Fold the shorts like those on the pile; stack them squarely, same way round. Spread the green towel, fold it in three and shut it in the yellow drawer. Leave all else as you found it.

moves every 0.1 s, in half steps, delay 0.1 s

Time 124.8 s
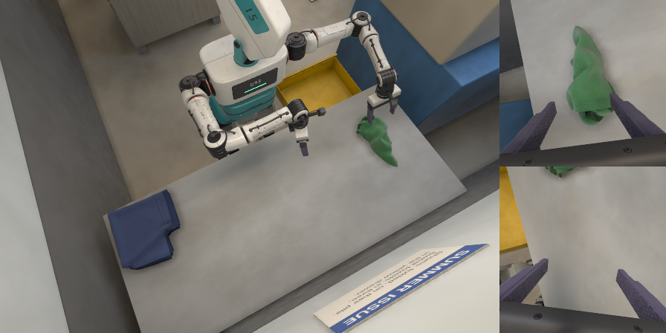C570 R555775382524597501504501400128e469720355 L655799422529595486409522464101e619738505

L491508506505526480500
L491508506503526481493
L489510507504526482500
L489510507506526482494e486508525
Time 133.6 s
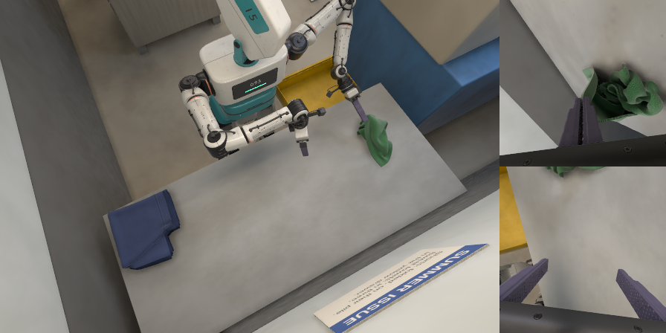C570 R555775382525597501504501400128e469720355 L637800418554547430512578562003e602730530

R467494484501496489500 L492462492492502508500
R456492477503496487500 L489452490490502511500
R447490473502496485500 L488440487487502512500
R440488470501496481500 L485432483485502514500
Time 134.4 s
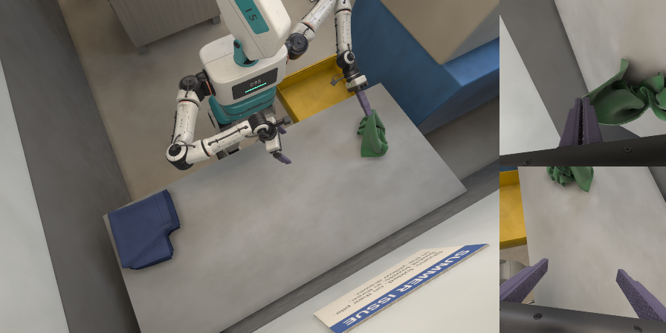C570 R533771372546588505510500401128e435728347 L631775413543543421498588547003e594722536

R438488469503494481500 L485428483484502517500
R438488471503494481500e394524531 L486428485485502514500
R441488472502496483500 L482430486486504516500
R446488475502496485500 L477432485487506520500
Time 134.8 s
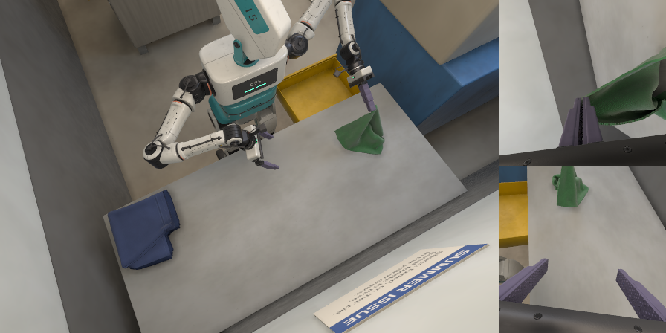C570 R520768365559581508514500401128e411734351 L628760409537539416488592537003e589713537

R452490476502494485500 L469434484488508524500
R457490478503494487500 L462434481490508525500
R459490480505496486500 L459434480490510525500
R461490479505496486500 L457436480488510526500e447428465
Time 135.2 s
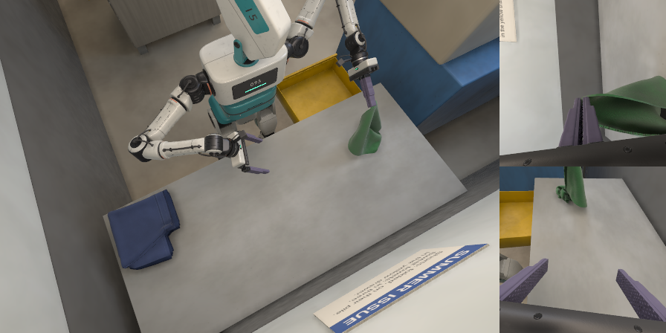C570 R510766360567573512518500402128e395739360 L621745405525538411473591531003e580695532

R462492481503494487500 L460438482488510526500e465468487
R464492483503494489500 L461442486490510525500e485498506
R464492483503496489500 L463442487492510525500e495508512
R462490481503496487500 L461438486493508527500e496506509
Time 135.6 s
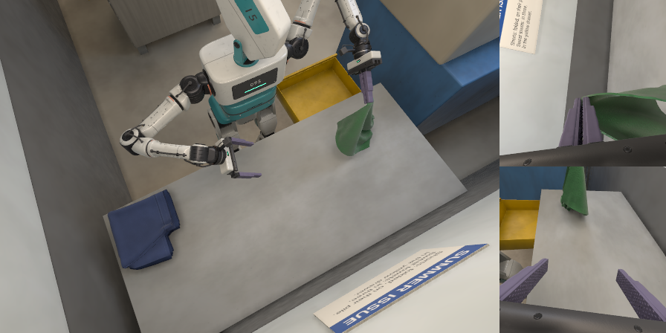C570 R501764356573566517522501402128e385740368 L612732402512535407458587528003e572685528

R459490480503496487500 L458436482491508527500e499504504
R457492480503494487500 L458434482489510528500e502504501
R457492480503494487500 L460434482489510528500e511510503
R459490480503496487500 L460432484491510527500e520516505
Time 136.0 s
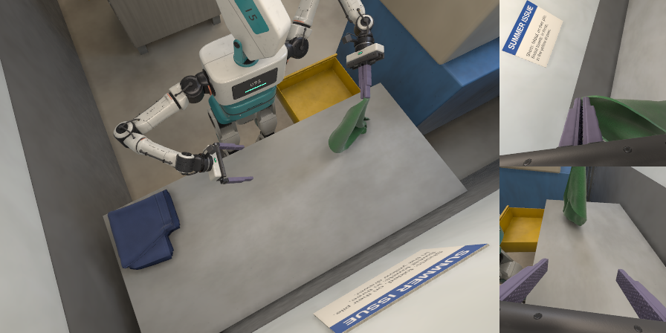C570 R492762352579558521526500403128e378740375 L603718398499530405443578526003e571686529

R462490483503496487500 L456436483493510529500e521514503
R467492486503496489500 L452440484495510528500e522512498
R474494486504496491500 L447446481497510528500e519506495
R481496493502496493500 L443450480501510529500e518498489
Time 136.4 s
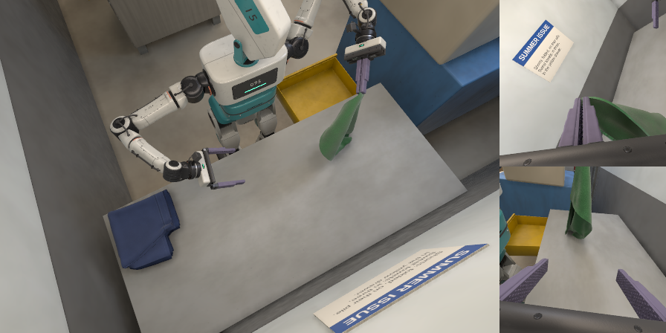C570 R484760348583550525529500404128e374739381 L593705394486525404430566528003e574688529

R486496495501498496500 L439454481505510528500e517494485
R486496495501498496500 L437454482505510528500e519496485
R486496495503498495500 L439456481505508528500e522496482
R486496493503498495500 L439454481505510528500e526496481
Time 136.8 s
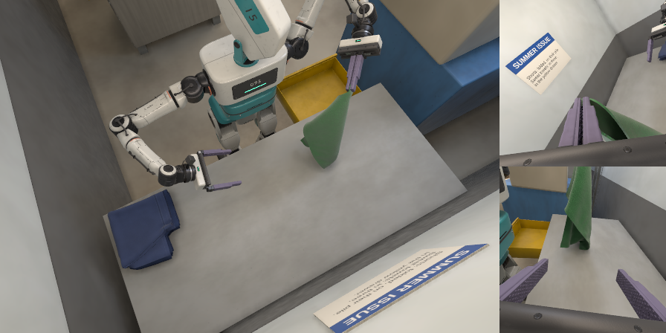C570 R481759347585546527531500405128e373739382 L579694390474525407421550535003e577686526

R488496495501496496500 L439454481505510528500e527496476
R486496495 L439454481505510528500e528498474
R486496495501498498500 L439454481503510528500e530498471
R486496493503498495500 L440454483503510528500e529496469
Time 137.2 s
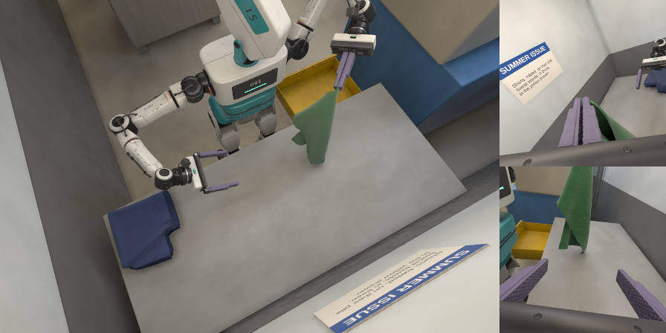C570 R478758346585543529533500405128e373739382 L566685385463523410415531542003e582685520

R486496495503498495500 L440452483505510528500e520490468
R486496495501498496500 L440452483505510528500e513486465
R486496495501498496500 L442456485505510526500e514488467
R489496497501498496500 L450462484504508524500e511490470
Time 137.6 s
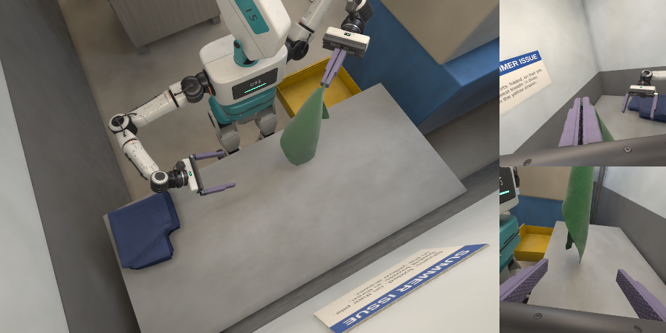C570 R475757344586540531534500406128e372739383 L553674382453518414414512549003e586682513

R493498496501498498500 L462470490503506518500e506490478
R495498497501498498500 L473478493501504512500e502492485
L484486496500502508500
R498500501
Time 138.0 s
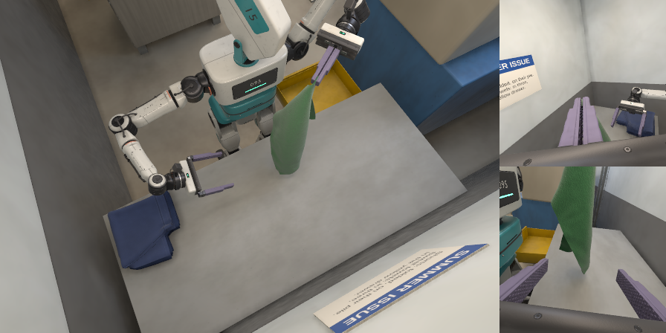C570 R474756344587537533535500407128e372739383 L545668379448514416415501553003e587680508

hold
hold
hold
hold
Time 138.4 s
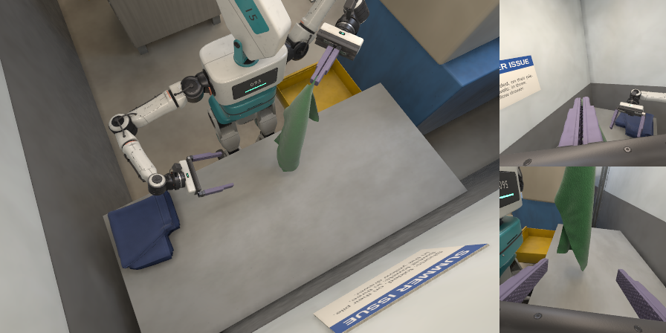C570 R473756344587537533535500406128e372739383 L545668379448513416415500553003e587680508

hold
hold
hold
hold
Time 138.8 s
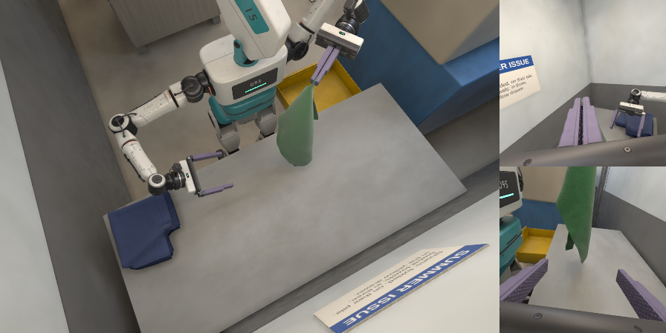C570 R473756344587538533535500406128e372739383 L545668379448514416415500553003e587680508

hold
hold
hold
hold
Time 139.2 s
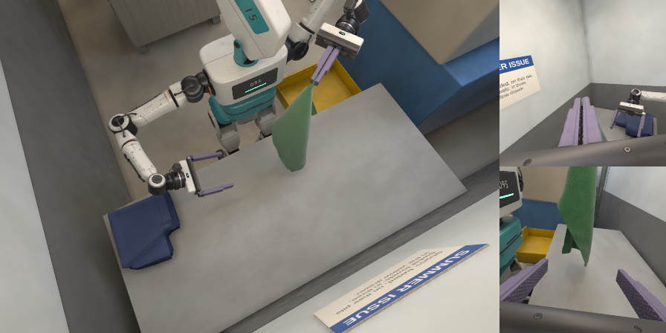C570 R473756344587538533535500406128e372739383 L545668379448514416415500553003e587680508

hold
hold
hold
hold
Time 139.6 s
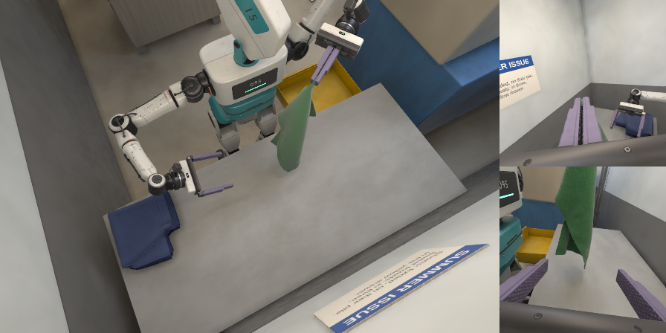C570 R473756344587538533535500406128e372739383 L545668379448514416415500553003e587680508

hold
hold
hold
hold
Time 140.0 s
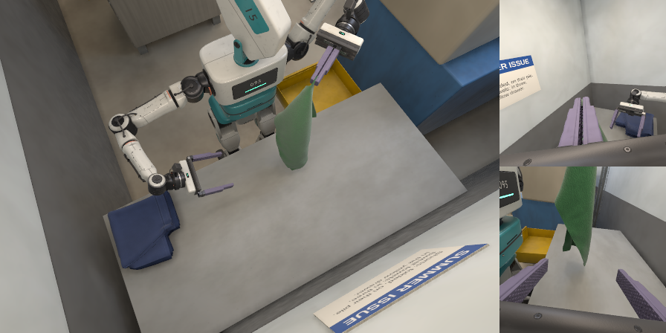C570 R473756344587538533535500406128e372739383 L545668379448514416415500553003e587680508

hold
hold
hold
hold
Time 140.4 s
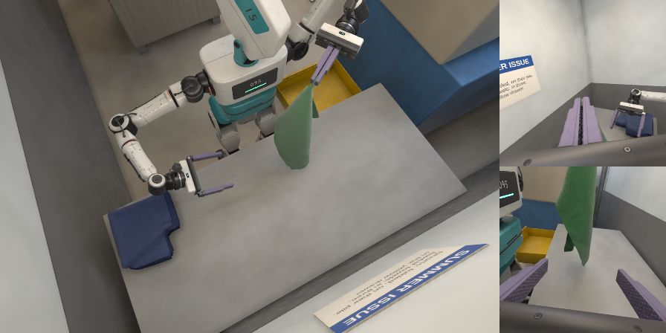C570 R473756344587538533535500406128e372739383 L545668379448514416415500553003e587680508

hold
hold
hold
hold
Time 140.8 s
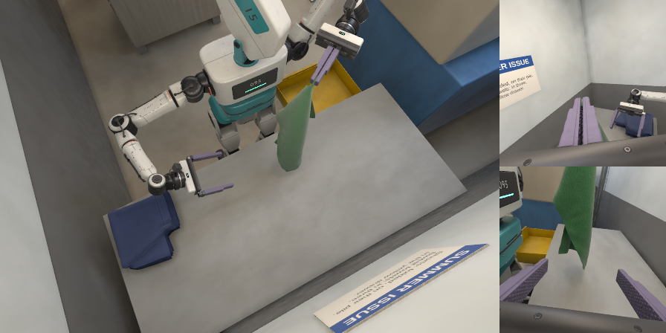C570 R473756344587538533535500406128e372739383 L545668379448514416415500553003e587680508

hold
hold
hold
hold
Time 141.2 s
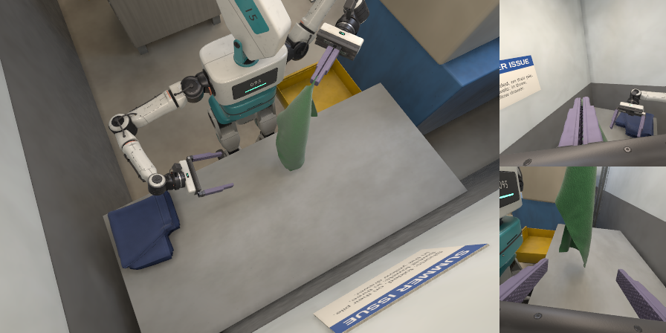C570 R473756344587538533535500406128e372739383 L545668379448514416415500553003e587680508

hold
hold
hold
hold
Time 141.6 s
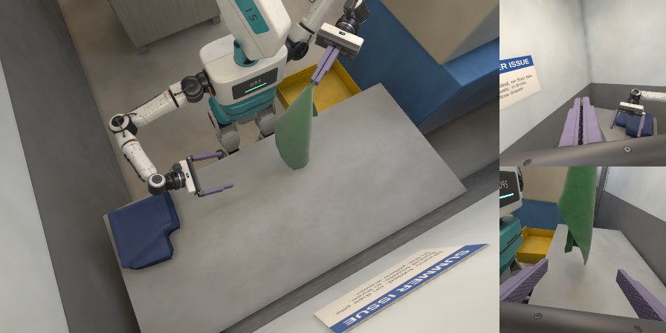C570 R473756344587538533535500406128e372739383 L545668379448514416415500553003e587680508

hold
hold
hold
hold
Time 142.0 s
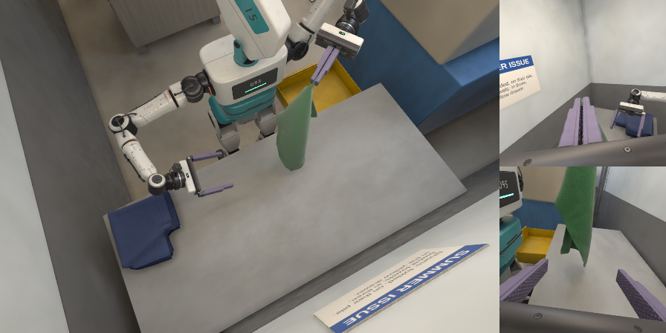C570 R473756344587538533535500406128e372739383 L545668379448514416415500553003e587680508

hold
hold
hold
hold
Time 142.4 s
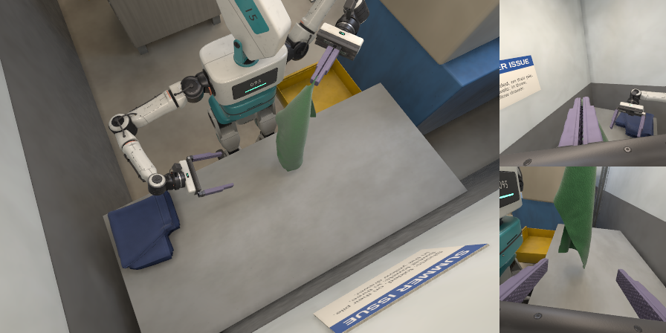C570 R473756344587538533535500406128e372739383 L545668379448514416415500553003e587680508

hold
hold
hold
hold
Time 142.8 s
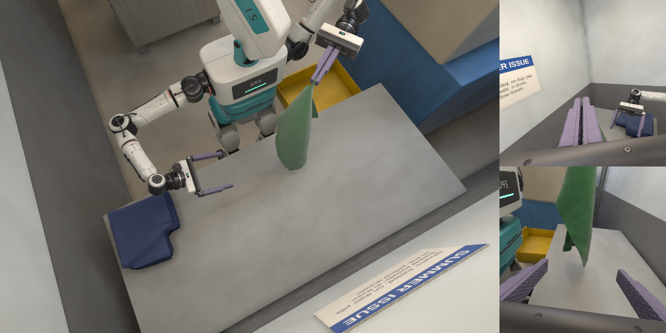C570 R473756344587538533535500406128e372739383 L545668379448514416415500553003e587680508

hold
hold
hold
hold
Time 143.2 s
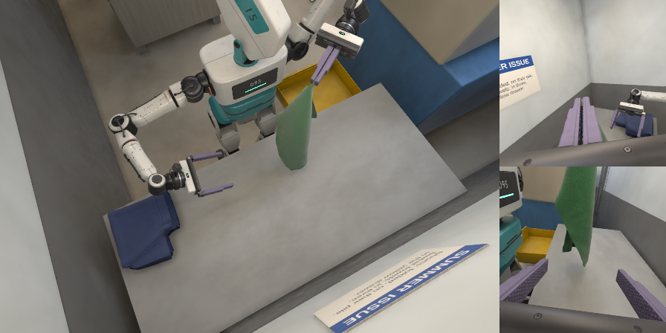C570 R473756344587538533535500406128e372739383 L545668379448514416415500553003e587680508

hold
hold
hold
hold
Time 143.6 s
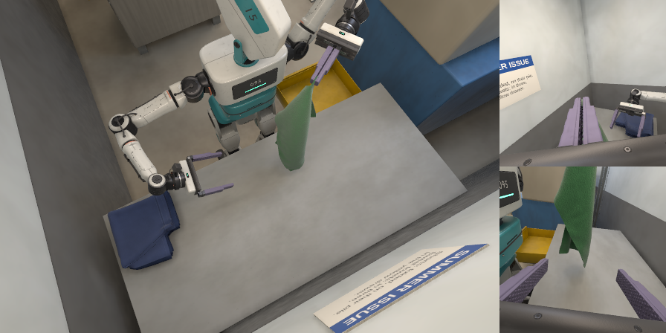C570 R473756344587538533535500406128e372739383 L545668379448514416415500553003e587680508

hold
hold
hold
hold
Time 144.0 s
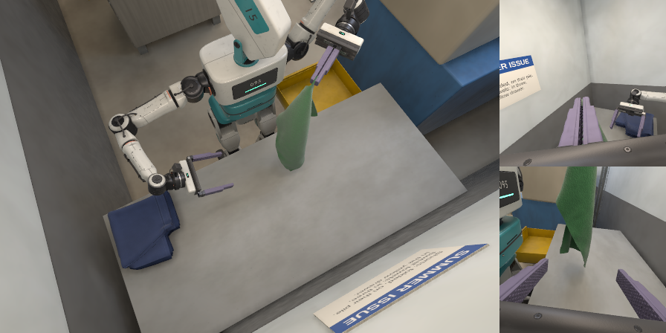C570 R473756344587538533535500406128e372739383 L545668379448514416415500553003e587680508

hold
hold
hold
hold
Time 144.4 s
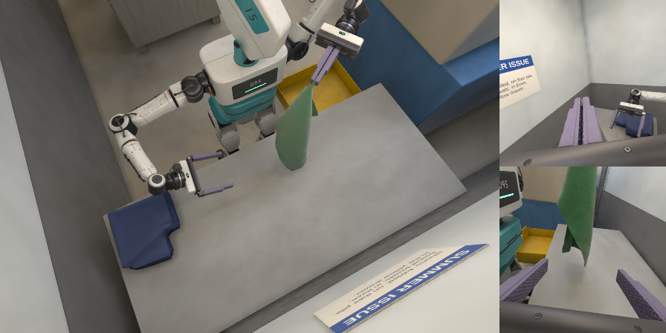C570 R473756344587538533535500406128e372739383 L545668379448514416415500553003e587680508

hold
hold
hold
hold
